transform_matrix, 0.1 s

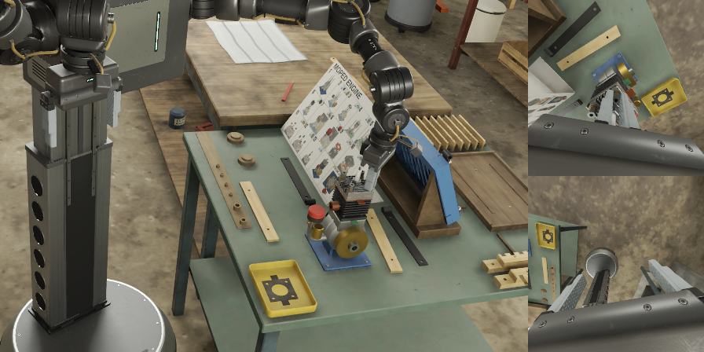R 477 -352 1391, 0 0 -100, 0 -100 0, 110. L 604 417 1046, 0 0 -100, 26 -97 0, 12. Base. Camera 1392 -956 2086, -52 63 -57, 69 71 15
right matrix: 1.000 0.000 0.000 0.477 0.000 -1.000 0.000 -0.352 0.000 0.000 -1.000 1.391; gripper: 0.110
left matrix: 0.965 0.262 -0.001 0.604 0.262 -0.965 -0.001 0.417 -0.002 0.001 -1.000 1.046; gripper: 0.012
base: 0.000 0.000 0.000

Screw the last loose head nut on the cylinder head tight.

right matrix: 1.000 0.000 0.000 0.477 0.000 -1.000 0.001 -0.352 0.000 -0.001 -1.000 1.391
left matrix: 0.957 -0.289 -0.002 0.604 -0.289 -0.957 0.000 0.417 -0.002 0.001 -1.000 1.046; gripper: 0.000
